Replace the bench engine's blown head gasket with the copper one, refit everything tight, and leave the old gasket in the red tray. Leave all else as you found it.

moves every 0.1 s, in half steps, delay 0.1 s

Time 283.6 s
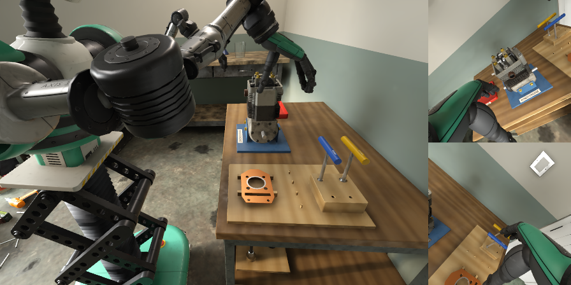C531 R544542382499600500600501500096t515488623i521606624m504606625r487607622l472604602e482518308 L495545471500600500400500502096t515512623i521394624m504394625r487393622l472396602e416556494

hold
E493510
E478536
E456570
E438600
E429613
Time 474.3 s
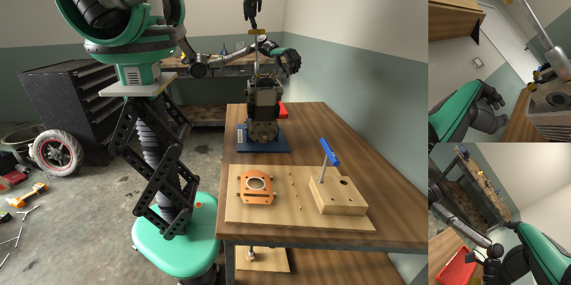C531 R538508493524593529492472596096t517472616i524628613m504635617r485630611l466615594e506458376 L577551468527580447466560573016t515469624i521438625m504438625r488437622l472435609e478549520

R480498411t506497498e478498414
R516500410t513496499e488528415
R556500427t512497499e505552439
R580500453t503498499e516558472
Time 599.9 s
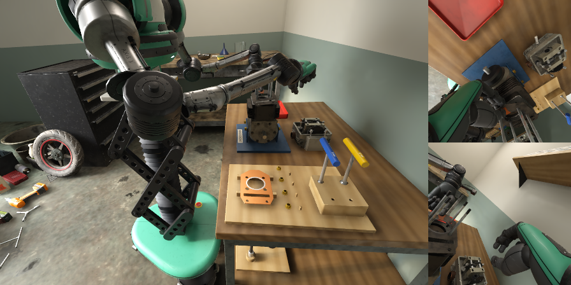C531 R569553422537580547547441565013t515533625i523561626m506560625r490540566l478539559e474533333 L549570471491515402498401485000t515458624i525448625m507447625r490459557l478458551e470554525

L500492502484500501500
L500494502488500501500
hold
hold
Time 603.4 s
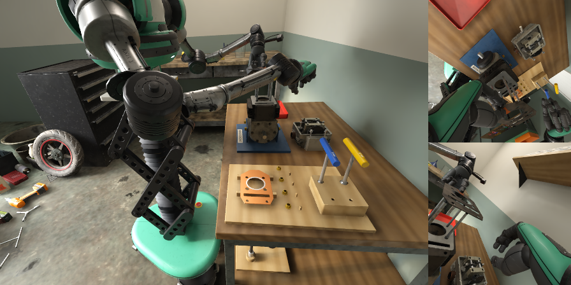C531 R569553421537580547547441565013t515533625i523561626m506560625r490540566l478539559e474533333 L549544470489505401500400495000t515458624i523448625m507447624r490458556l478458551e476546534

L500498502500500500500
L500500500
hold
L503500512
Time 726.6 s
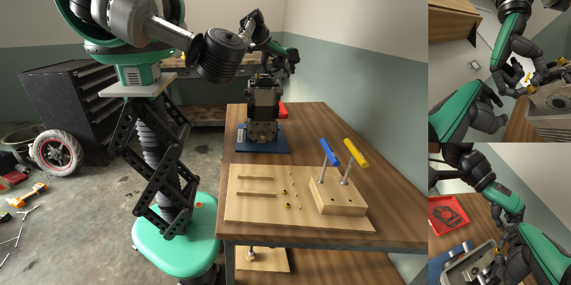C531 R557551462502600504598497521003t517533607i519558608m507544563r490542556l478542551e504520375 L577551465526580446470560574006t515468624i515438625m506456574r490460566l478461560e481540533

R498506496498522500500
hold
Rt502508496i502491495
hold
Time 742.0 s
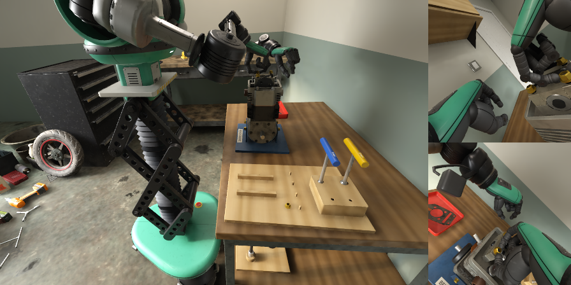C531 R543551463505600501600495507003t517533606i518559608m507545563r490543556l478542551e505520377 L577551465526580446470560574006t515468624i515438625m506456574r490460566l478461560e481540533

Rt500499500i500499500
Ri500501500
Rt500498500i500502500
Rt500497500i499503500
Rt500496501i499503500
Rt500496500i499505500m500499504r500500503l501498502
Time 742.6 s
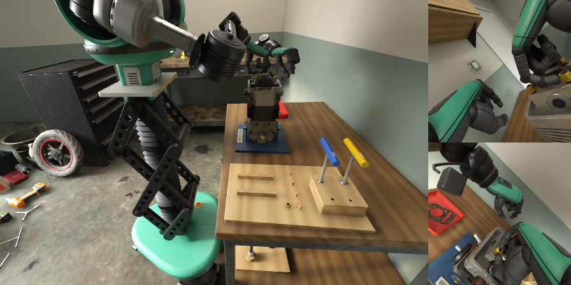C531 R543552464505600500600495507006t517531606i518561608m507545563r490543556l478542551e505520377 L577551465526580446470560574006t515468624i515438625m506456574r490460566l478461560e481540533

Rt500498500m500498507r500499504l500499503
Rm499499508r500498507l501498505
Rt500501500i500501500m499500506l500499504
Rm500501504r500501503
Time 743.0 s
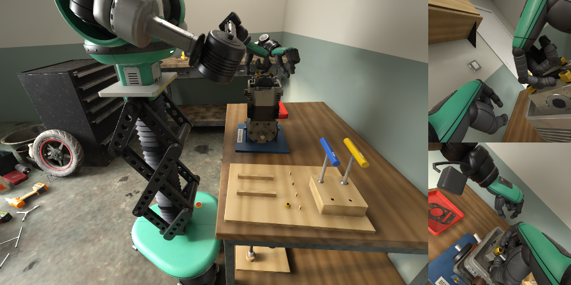C531 R543552463505600500600495507011t517528606i517565608m506543571r490541562l479540555e505520377 L577551465526580446470560574006t515468624i515438625m506456574r490460566l478461560e481540533

Rr500500502l500500502
R500498500m500500502r500500502
R500494500l500500502
R500488500r500499501
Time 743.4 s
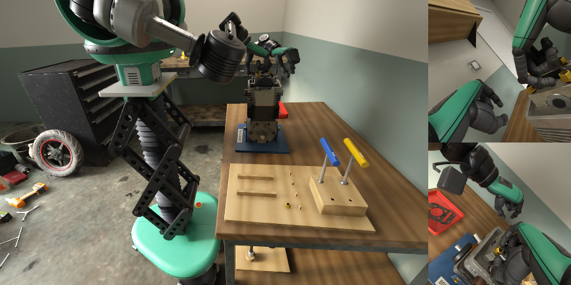C531 R543552464505600500600495507011t517528606i517566608m506543574r490541564l478540558e505520377 L577551465526580446470560574006t515468624i515438625m506456574r490460566l478461560e481540533

R500480500r500499501l501500501
R500470500e508484501
R498462500l501499501e510480503
R498466500
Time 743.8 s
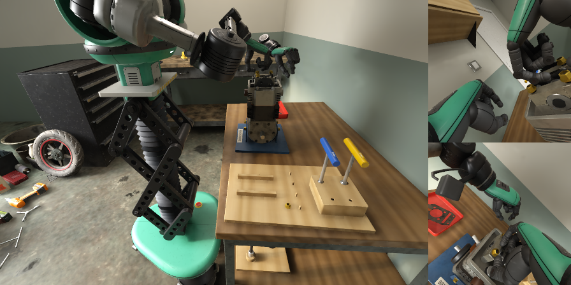C531 R543547463505600500600495507011t517529606i518566608m506543574r490540566l479540559e506518378 L577551465526580446470560574006t515468624i515438625m506456574r490460566l478461560e481540533

R498480500
hold
hold
hold
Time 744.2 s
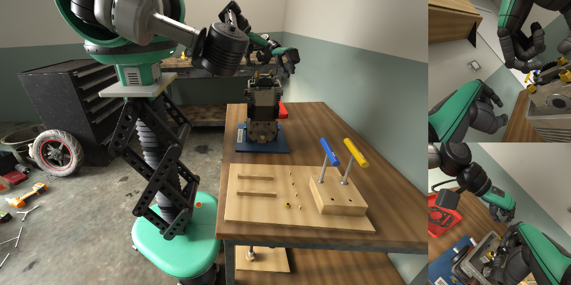C531 R543544463505600500600495507011t517529606i518566608m506543574r490540566l479539560e507517378 L577551465526580446470560574006t515468624i515438625m506456574r490460566l478461560e481540533

R502502478500494500500
R506502451500486500500
R509502419500478500500
R511502399500472502500
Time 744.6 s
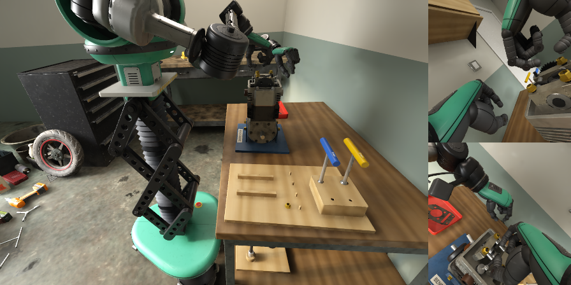C531 R544544455505600500599495516011t517529606i518566608m506543574r490540566l479539560e505517368 L577551465526580446470560574006t515468624i515438625m506456574r490460566l478461560e481540533

R512504386500468502500e454492372
R510504387500468502500e445486374
R510506387500468500500e435480383
R510512389500470502500
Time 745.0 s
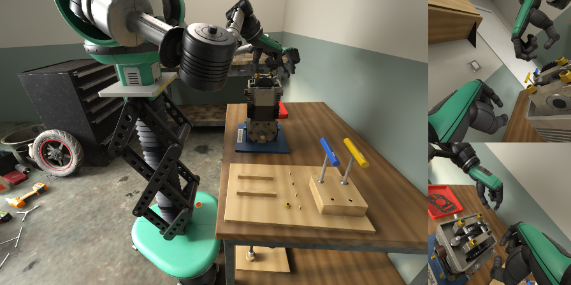C531 R546545436504600501594496534011t517529606i518566608m506543574r490540566l479539560e497516349 L577551465526580446470560574006t515468624i515438625m506456574r490460566l478461560e481540533

R510526393500472502500
R509542399500476502500
R506560405500480500500
R504568409500482500500
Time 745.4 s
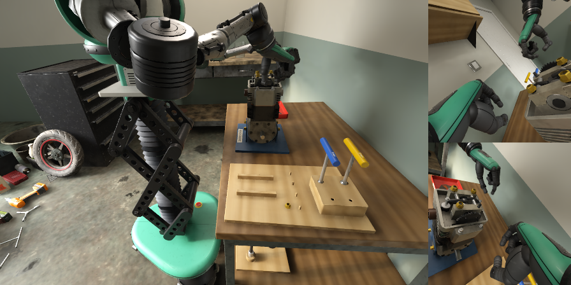C531 R548551415503600502586496551011t517529606i518566608m506543574r490540566l479539560e483513330 L577551465526580446470560574006t515468624i515438625m506456574r490460566l478461560e481540533

R504572411500482500500
R504572413500482500500
R504574413500484500500
R504574413498484500500
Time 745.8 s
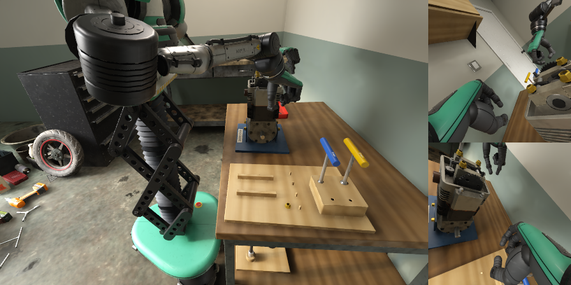C531 R549567395503600503578495562011t517529606i518566608m506543574r490540566l479539560e468511320 L577551465526580446470560574006t515468624i515438625m506456574r490460566l478461560e481540533

R504572413498482500500
R504572413500482500500
R504572413500482500500
R504572411500484498500
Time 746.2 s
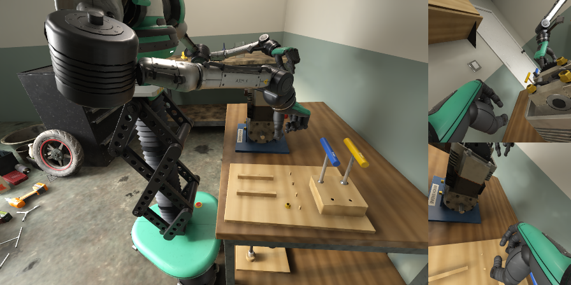C531 R550582378503600503571496570011t517529606i518566608m506543574r490540566l479539560e463511318 L577551465526580446470560574006t515468624i515438625m506456574r490460566l478461560e481540533

R504572415500482498500
R502574415500482500500
R501580424500478500500
R500584430498476500500
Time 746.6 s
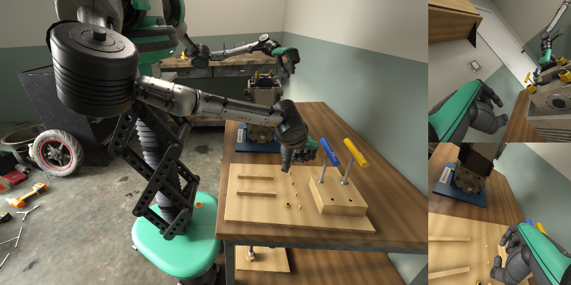C531 R551597361503600504562495579011t517529606i518566608m506543574r490540566l479539560e463516320 L577551465526580446470560574006t515468624i515438625m506456574r490460566l478461560e481540533

R499586444498476498500
R498580454500478498500e529540536
R494568474
R497548490498494500500
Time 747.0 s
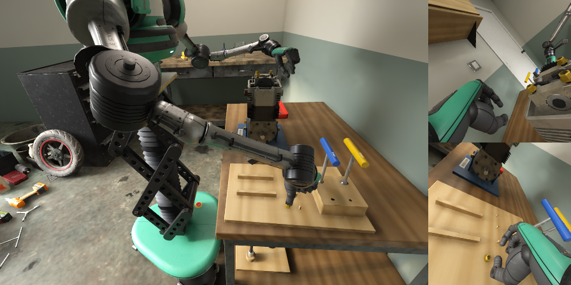C531 R551613352503600505550494586011t517529606i518566608m506543574r490540566l479539560e468525327 L577551465526580446470560574006t515468624i515438625m506456574r490460566l478461560e481540533

R498528498
hold
R500500500
hold
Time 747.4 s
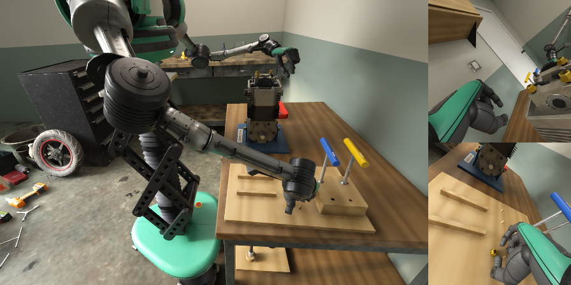C531 R551617351503600504550495587011t517529606i518566608m506543574r490540566l479539560e469527329 L577551465526580446470560574006t515468624i515438625m506456574r490460566l478461560e481540533

hold
R496508500500496500500
R494516501500492500500
R496520502500492500500
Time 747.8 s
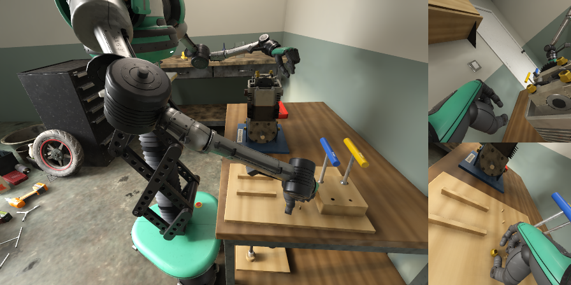C531 R550618352503600504548495587011t517529606i518566608m506543574r490540566l479539560e469527329 L577551465526580446470560574006t515468624i515438625m506456574r490460566l478461560e481540533

R500516500
R500510500
hold
hold
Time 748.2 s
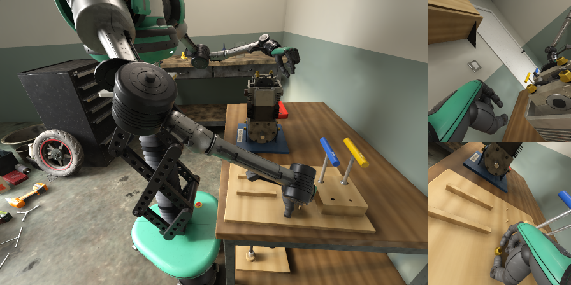C531 R550620352503600504546495589011t517529606i518566608m506543574r490540566l479539560e470529331 L577551465526580446470560574006t515468624i515438625m506456574r490460566l478461560e481540533

hold
Rt500503500i500496500
Rt500505500i500495500
Ri500495500
Ri500495500
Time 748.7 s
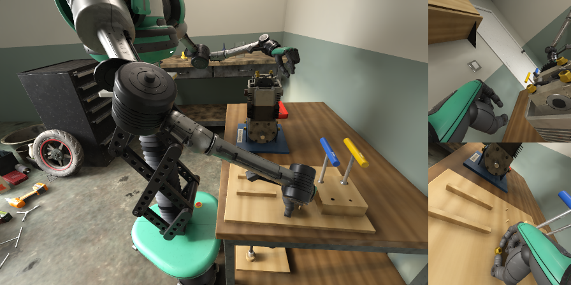C531 R550620352503600504546495589004t517533606i518562608m506543574r490540566l479539560e470529331 L577551465526580446470560574006t515468624i515438625m506456574r490460566l478461560e481540533

Ri500495500
Rt500501500i500495500
Rt500499499i500499499m500500499r500500499l500500499
Rm500500498r500501498l500500498
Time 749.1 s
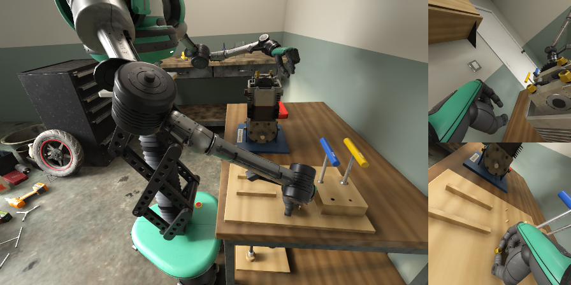C531 R550620352503600504546495589003t517533606i518558608m506543574r490540566l479539560e470529331 L577551465526580446470560574006t515468624i515438625m506456574r490460566l478461560e481540533

Rt500502499i500498499m500500498
Rm500500498r500501498l500501498
Rm500500498
hold
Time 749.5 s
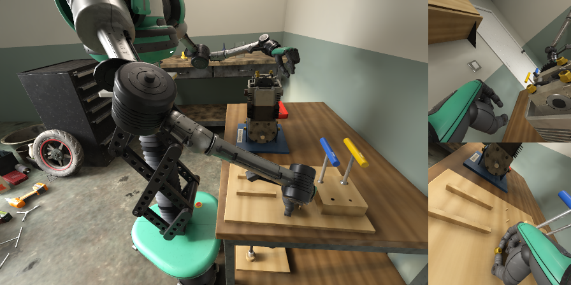C531 R550620352503600504546495589003t517533606i518559608m506543571r490541563l479540557e470529331 L577551465526580446470560574006t515468624i515438625m506456574r490460566l478461560e481540533

Rr500500499l500500499
hold
R500496500
R500488500
R500480500
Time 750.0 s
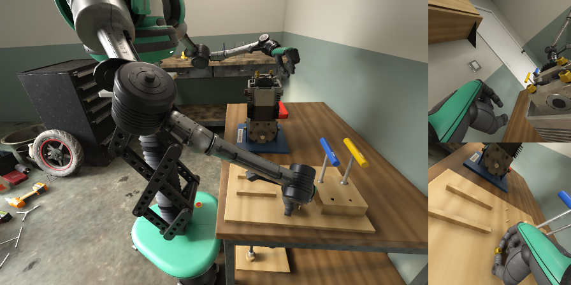C531 R550620352503600504546495589003t517533606i518559608m506543571r490541562l479540556e470529331 L577551465526580446470560574006t515468624i515438625m506456574r490460566l478461560e481540533

R500478500
R500476500
R500474500
R500478500
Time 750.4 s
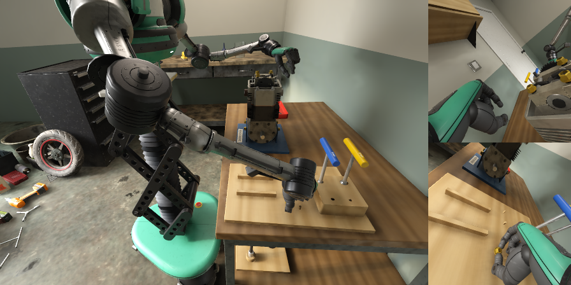C531 R550616352503600504546495589003t517533606i518559609m506543571r490541562l479540556e468526328 L577551465526580446470560574006t515468624i515438625m506456574r490460566l478461560e481540533

R500488502
hold
hold
R505482512
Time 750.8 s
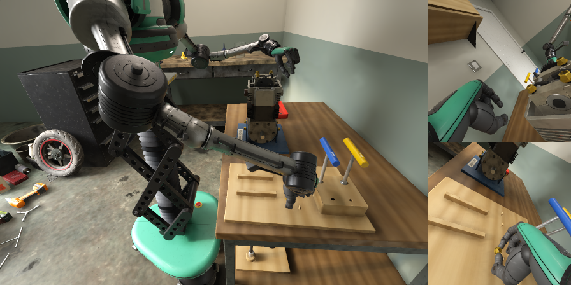C531 R550613352503600504546495589003t517533606i518559609m506543571r490541562l479540556e468525327 L577551465526580446470560574006t515468624i515438625m506456574r490460566l478461560e481540533

R510460527
R516434545
R517420557e502464482
R514412567500496500500e507462483
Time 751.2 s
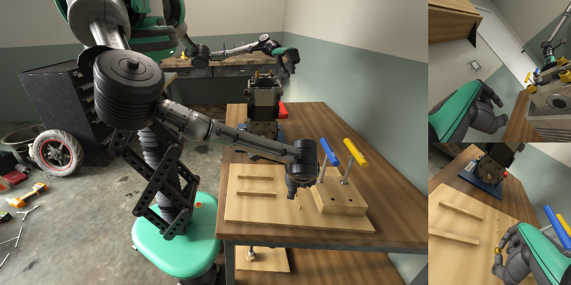C531 R552607357503600504546495589003t517533606i518559609m506543571r490541562l479540556e468522326 L577551465526580446470560574006t515468624i515438625m506456574r490460566l478461560e481540533

R509414574500494500500e509466487
R499422580500492500500
R495424583502490500500
R494424585502490502500
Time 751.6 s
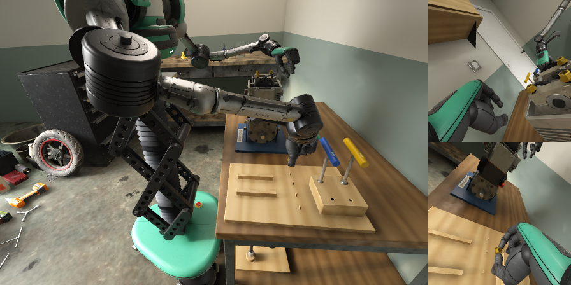C531 R553588373503600504542496591003t517533606i518559609m506543571r490541562l479540556e469515322 L577551465526580446470560574006t515468624i515438625m506456574r490460566l478461560e481540533

R494424587502490502500
R492424587500488500500
R492424587500488500500
R494424585500490500500e535484513
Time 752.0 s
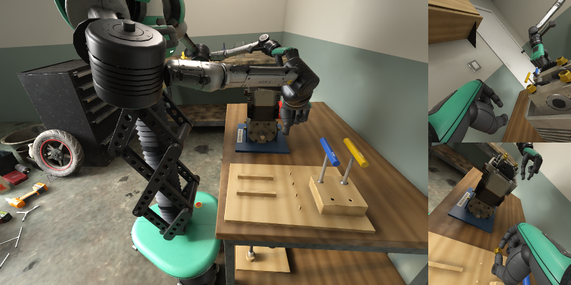C531 R551573390502600504535495594003t517533606i518559609m506543571r490541562l479540556e474512324 L577551465526580446470560574006t515468624i515438625m506456574r490460566l478461560e481540533

R494424585502490502500e540484518
R492424585502490502500e542486522
R492424587500488500500e545486528
R494428589500488500500
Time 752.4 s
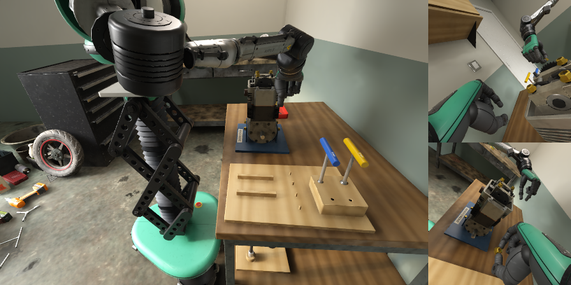C531 R550559405501600505529495596003t517533606i518559609m506543571r490541562l479540556e480510327 L577551465526580446470560574006t515468624i515438625m506456574r490460566l478461560e481540533

R498430591500486500500
R505446598500484500500
R513464605500478500500
R522482610500474500500
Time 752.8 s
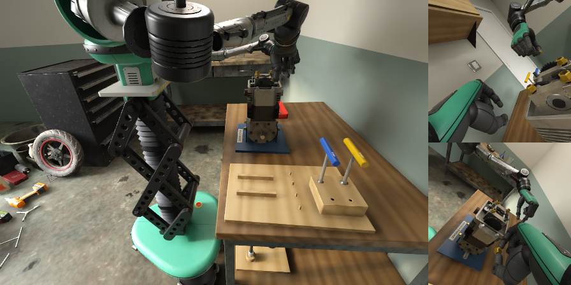C531 R549546423501600504519496598003t517533606i518559609m506543571r490541562l479540556e491508335 L577551465526580446470560574006t515468624i515438625m506456574r490460566l478461560e481540533

R526492608500474500500e565494597
R525502596500476498500
R519508577500480498500
R510520543500488498500
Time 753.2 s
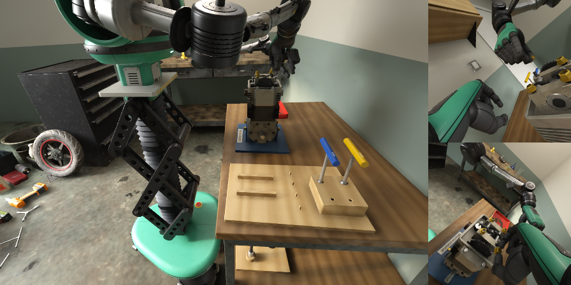C531 R554544446500600504500496600003t517533606i518559609m506543571r490541562l479540556e505507358 L577551465525580446470560574006t515468624i515438625m506456574r490460566l478461560e481540533

R503526516
R500522500
hold
hold
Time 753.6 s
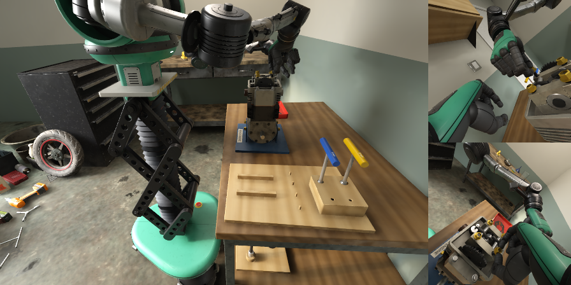C531 R555548450500600503496497600003t517533606i518559609m506543571r490541562l479540556e506509361 L577551465526580446470560574006t515468624i515438625m506456574r490460566l478461560e481540533

hold
R502500500
hold
hold
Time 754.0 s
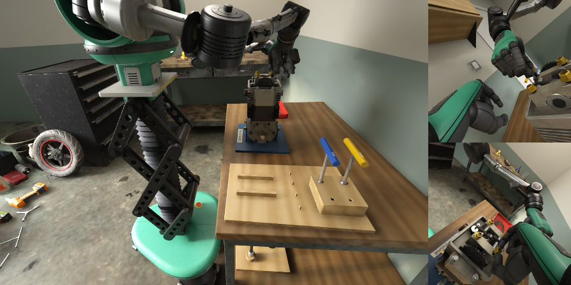C531 R555548450501600504497496600003t517533606i518559609m506543571r490541562l479540556e506509360 L577551465526580446470560574006t515468624i515438625m506456574r490460566l478461560e481540533

R500502498
R500504498
R500506500
R500506500
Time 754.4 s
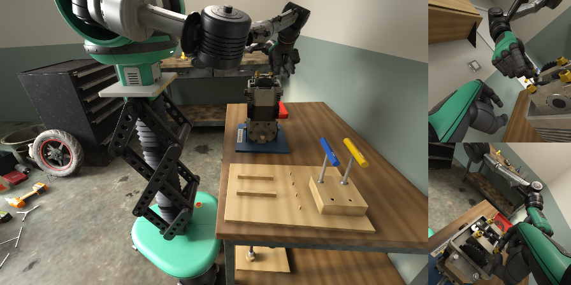C531 R556549450500600504497496600003t517533606i518559608m506543571r490541562l479540556e505509360 L577551465526580446470560574006t515468624i515438625m506456574r490460566l478461560e481540533

R500508500
R500506500
R500504500i501496498
hold
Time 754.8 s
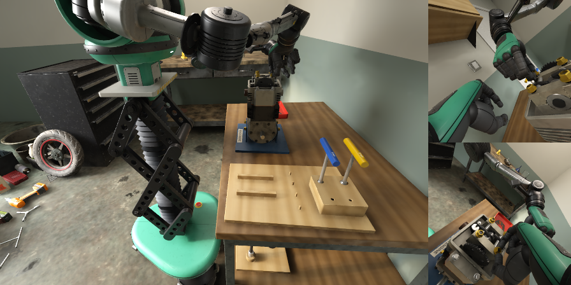C531 R556550450501600504497496600002t517533606i518559608m506543571r490541562l479540556e505510361 L577551465526580446470560574006t515468624i515438625m506456574r490460566l478461560e481540533

hold
R498502498500514500500t501503499i501494497
R498504498500534500500t501506497i501491495m500501498r500500498l500500499
R499506494500564500500t501509496i502489494m500500497r500500497l501501498
R499506494500590500500m500500497l501501498e476516462
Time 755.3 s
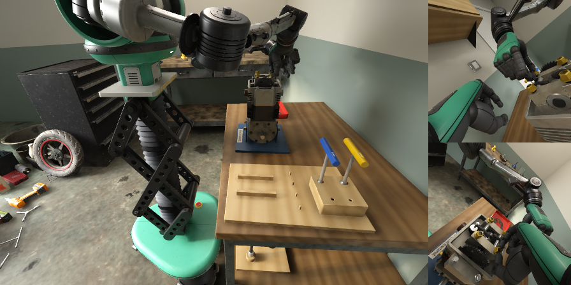C531 R556551450501600503511496599003t517533606i518559608m506544569r490541561l478540556e504510356 L577551465526580446470560574006t515468624i515438625m506456574r490460566l478461560e481540533

R497506494500608500500m500500497r499500497l500501498e470554485
R495508494500618500500m500500497l500500498e475568510
R495508494500620500500m500500497r500501497l500500498
R496510498500616500500
